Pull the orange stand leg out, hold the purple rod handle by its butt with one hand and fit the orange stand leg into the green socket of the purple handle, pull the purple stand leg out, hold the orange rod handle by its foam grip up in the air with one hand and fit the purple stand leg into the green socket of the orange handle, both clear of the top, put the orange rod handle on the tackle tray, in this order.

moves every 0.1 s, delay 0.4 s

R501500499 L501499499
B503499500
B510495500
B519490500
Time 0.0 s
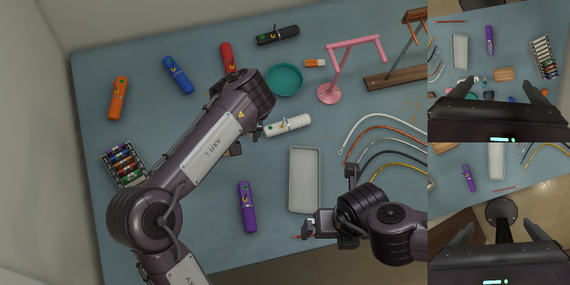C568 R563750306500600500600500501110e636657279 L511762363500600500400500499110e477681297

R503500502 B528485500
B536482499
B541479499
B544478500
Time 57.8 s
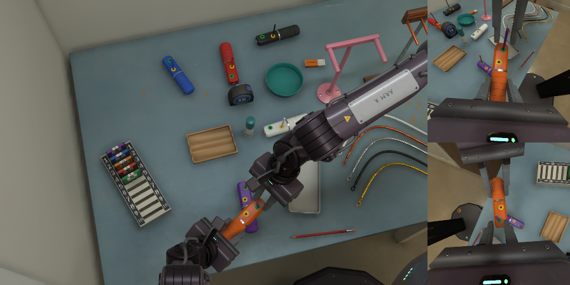C568 R529781330477594477432502573022e613700379 L516792319551570549569500428033e497717212

R501500499
hold
hold
hold
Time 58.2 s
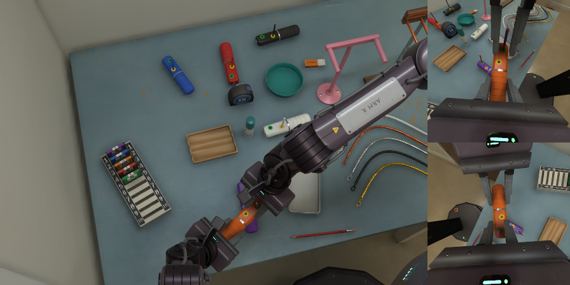C568 R525783326477595478431500572022e606700376 L516792319551570549569500428033e497717212

hold
hold
hold
hold
R502499500
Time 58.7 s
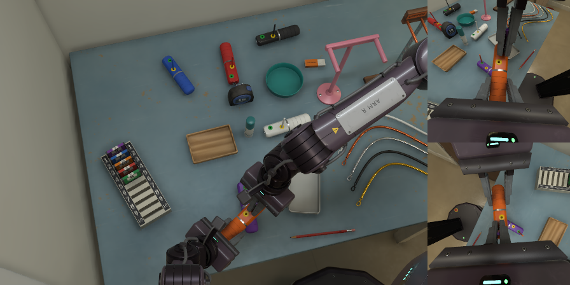C568 R525783326477595478431500572004e606700376 L516792319551571549569500428033e497717212

hold
hold
R502499500
R502498500
hold
hold
hold
R502500500
R502501500500500500526
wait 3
R501499500
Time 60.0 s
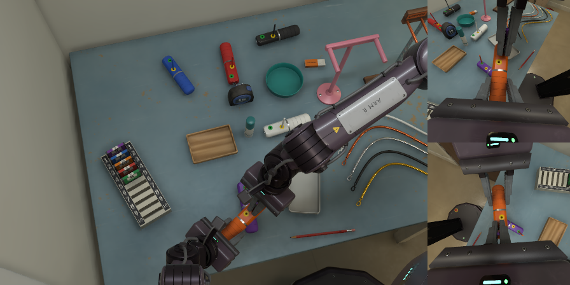C568 R525782326477595478431500572004e607700376 L516792319551570549569500428033e497717212

hold
R501498500500500500530
R503494501
R504488502
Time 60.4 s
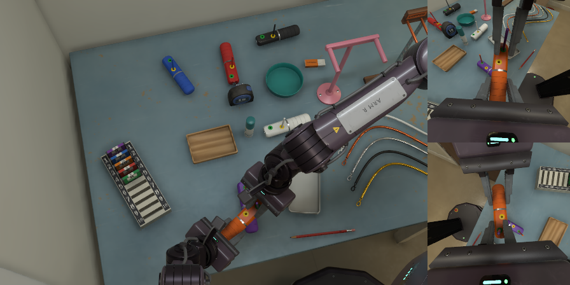C568 R526783326477595478431500572026e607700376 L516792319551570549570500428033e497717212

R506480504
R508472506 L503499500500499500500
R509463508e513483498 L507499502499496501500
R509457508e514480496 L513500505498491502500
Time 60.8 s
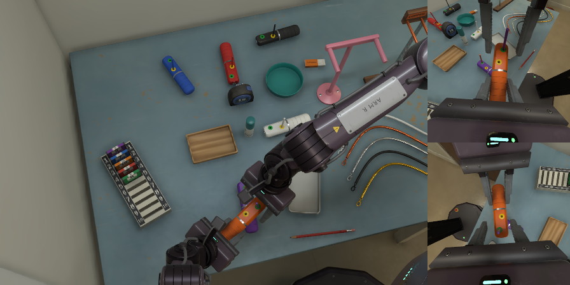C568 R526782327477595478431500572059e607700376 L516792319551570549570500428033e497717212

R509455507e513481495 L523501509497485503500
R509454507 L531501513496479503500
R507453508 L536501517495475503500
R507453508e509476488 L540500520495474503500
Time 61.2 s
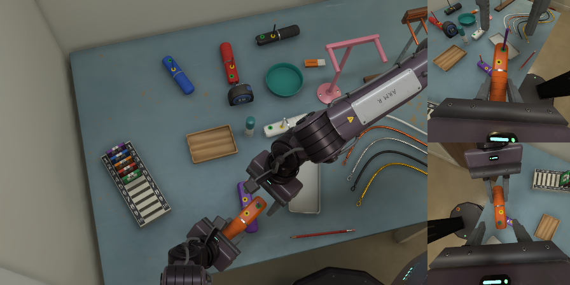C568 R528770330477595478431500572060e613694377 L517792319549571550571500430033e497717211

R507452507e511470483 L541500524496477502500
R507452507e512469479 L540500528496482502500
R507453507e512469476 L537500531497487501500
R506453507e510471474 L536500533498490501500
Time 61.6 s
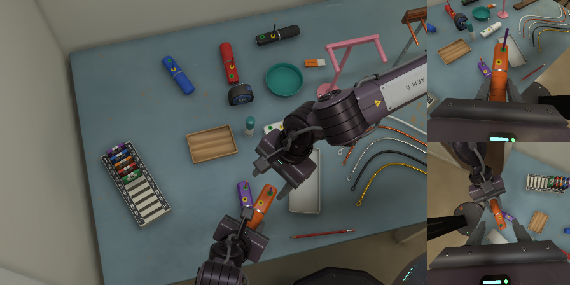C568 R531752333477595478431500572060e619686374 L527793324533575557587499450033e496719214

R506454506e505475474 L535501533498492501500
R506456505e504476471 L532502531499493500500
R505462504e502479472 L526505525499494500500
R504471503e498485478 L520507518500496500500
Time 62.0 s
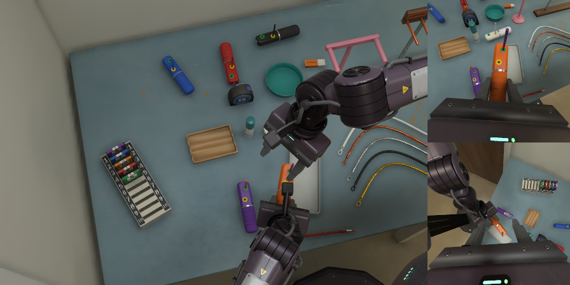C568 R534728337477595478431500572060e626673366 L546793338511580558598500482033e497717237

R502482501e496491485 L512507511500498500500
R500490499 L505507504500499500500
L502504501
L501502499
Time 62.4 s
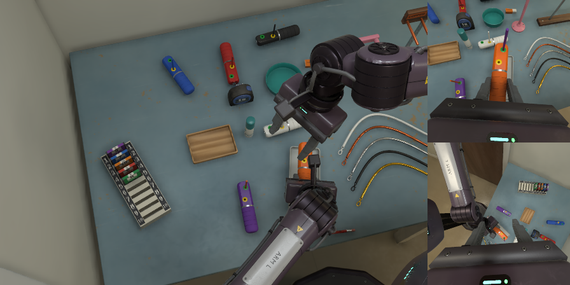C568 R537709340477595478431500572060e629662354 L560795352504582557600500493033e506718261

hold
hold
hold
hold
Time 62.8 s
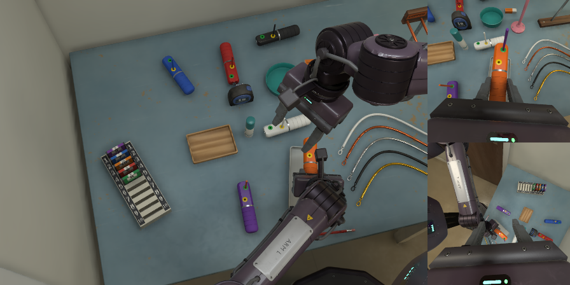C568 R537703341477595478431500572060e629659349 L563798355503582557600500495033e509720266

hold
L500499499
R500500498
R500500497 L499499498
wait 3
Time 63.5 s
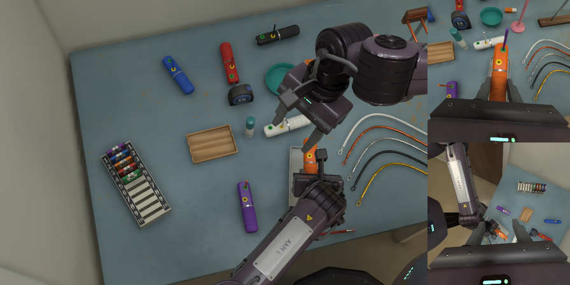C568 R537703341477595478431500572060e629659349 L563798355503582557600500495033e509720266

L501505499
L502513499
L502522499
L502530499
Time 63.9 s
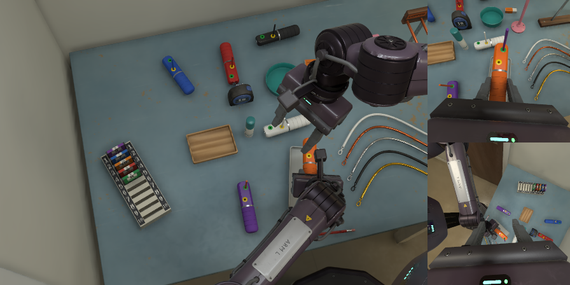C568 R537704340477595478431500572060e629659349 L563798355503582557600500495033e509720266

L502535499
L502535499
L502530498
L501523498
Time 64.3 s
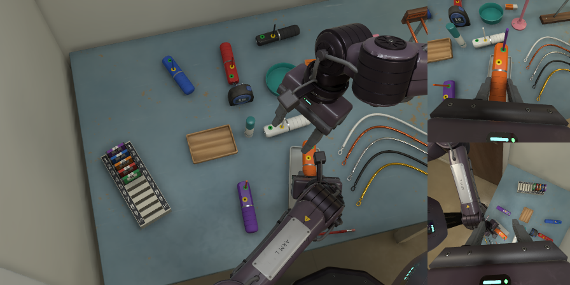C568 R537704340477595478431500572060e629659349 L564804355503582557600500495033e510724266

L500516499e503507502
L500511499e502503502
L501506498
L501503499500500500510
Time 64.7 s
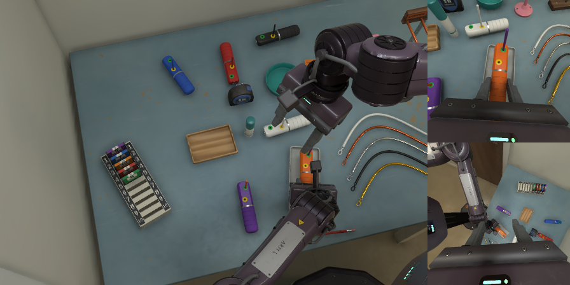C568 R537704340477595478431500572060e629659349 L564820355503582557600500495033e511732268

L500500499
hold
hold
hold
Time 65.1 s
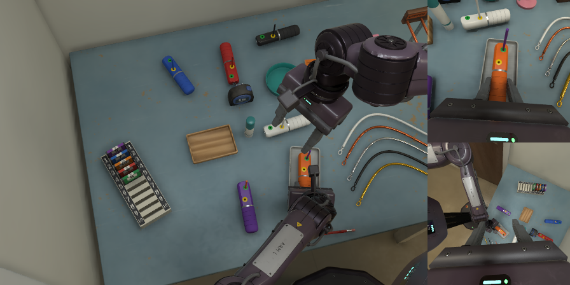C568 R537704340477595478431500572060e629659350 L564825355503582557600500495033e512735269

hold
hold
hold
L500496499
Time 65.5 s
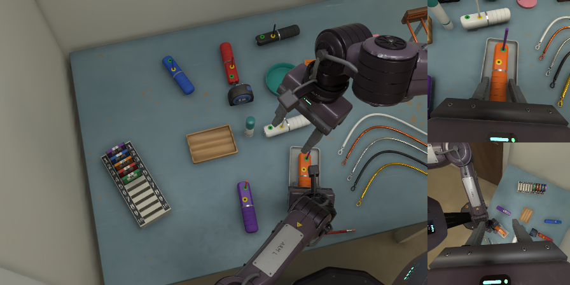C568 R537704340477595478431500572060e629659350 L564826355503582557600500495043e512735269

L500490498501500500536
L500480494
L500470490500500500500
L499462487
L499456486
L500454489
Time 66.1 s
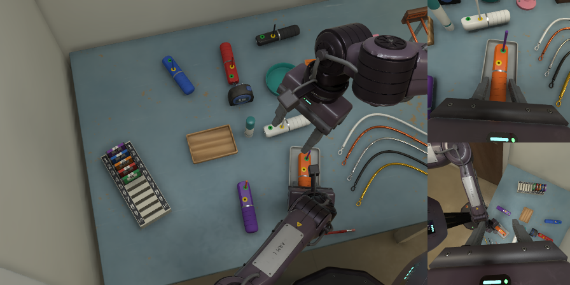C568 R537704340477595478431500572060e629659350 L564824355503582557600500495043e512734268

L500457493
L500467497
L500478499
L501489499
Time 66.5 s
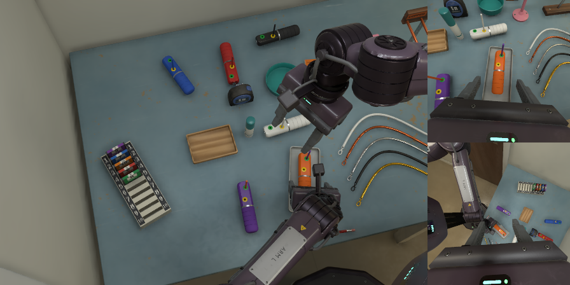C568 R537704340477595478431500572060e629659350 L564808350503582557600500495079e508725264

L501496499
hold
hold
hold
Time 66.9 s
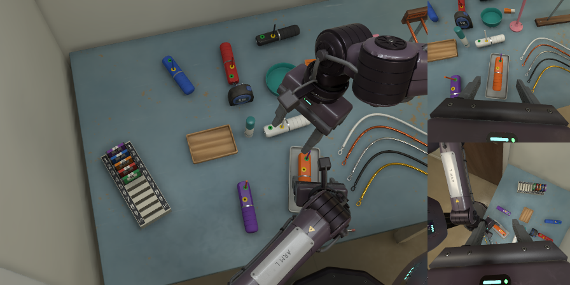C568 R537704340477595478431500572060e629659350 L564793349503582557600500495079e507717262

hold
hold
hold
hold
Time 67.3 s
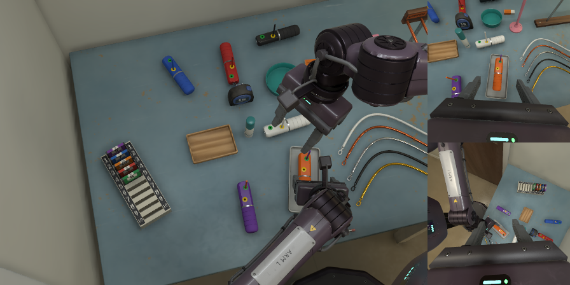C568 R537704340477595478431500572060e629659350 L564792349503582557600500495079e507717262

hold
hold
hold
hold
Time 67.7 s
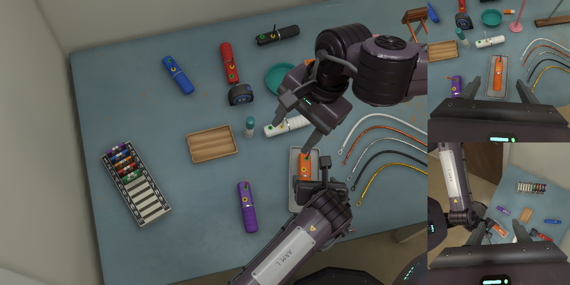C568 R537704340477595478431500572060e629659350 L564792349503582557600500495079e507717262

hold
hold
hold
hold
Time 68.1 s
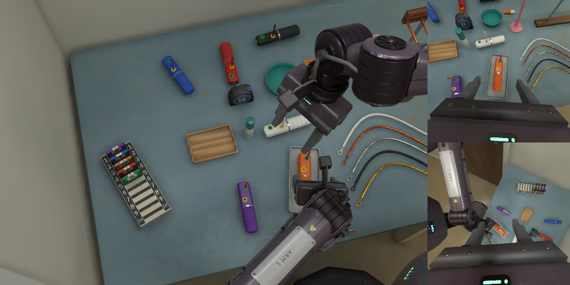C568 R537704340477595478431500572060e629659350 L564792349503582557600500495079e507717262

done
